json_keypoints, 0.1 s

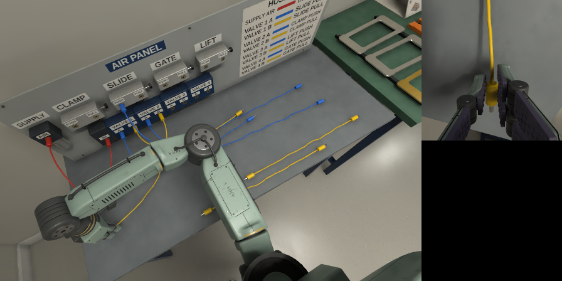R 556 348 54, -1 4 -100, -94 -34 0, 13. Base. Camera 338 38 753, 42 -15 -89, -48 -88 -8
{"arm": {"points": [557.8, 343.3, 173.4, 571.9, 354.0, 53.6, 541.1, 343.0, 53.5]}, "base": [0.0, 0.0, 0.000]}

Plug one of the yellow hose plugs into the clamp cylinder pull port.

{"arm": {"points": [576.1, 321.9, 213.3, 585.2, 331.1, 93.5, 565.2, 329.7, 93.6]}}
